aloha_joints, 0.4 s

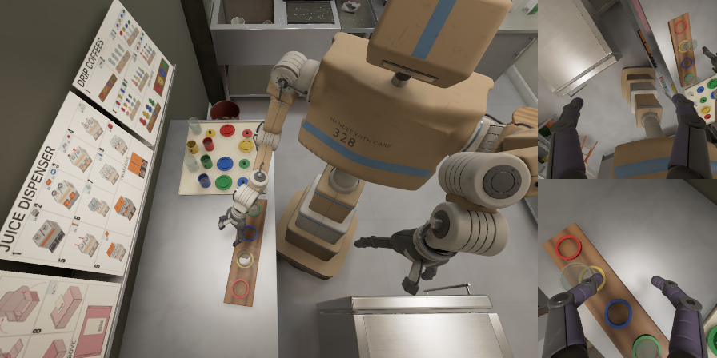R joints 4 12 -18 98 22 -74 108, 439 -314 144, 46 -17 -87, -35 -94 0, 70, tips 0 -44 146, 0 43 147. L joints 143 6 -121 85 -73 55 -108, 383 143 559, 0 0 -100, 0 -100 0, 126, tips 0 75 146, 0 -74 147. Torso joints 708. Base. Camera 601 -48 1134, -41 -22 -89, -47 88 0
[2.504, 0.107, -2.118, 1.489, -1.272, 0.954, -1.880, 1.00, 0.000, 0.075, 0.146, 0.000, -0.074, 0.147, 0.072, 0.203, -0.309, 1.704, 0.377, -1.289, 1.890, 0.56, 0.000, -0.044, 0.146, 0.000, 0.043, 0.147, 0.708, 0.000, 0.000, 0.000]

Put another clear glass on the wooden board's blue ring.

[2.504, 0.106, -2.120, 1.487, -1.272, 0.955, -1.881, 1.00, 0.000, 0.075, 0.146, 0.000, -0.074, 0.147, -0.048, 0.209, -0.057, 1.774, 0.358, -1.299, 1.876, 0.56, 0.000, -0.044, 0.146, 0.000, 0.043, 0.147, 0.707, 0.000, 0.000, 0.000]
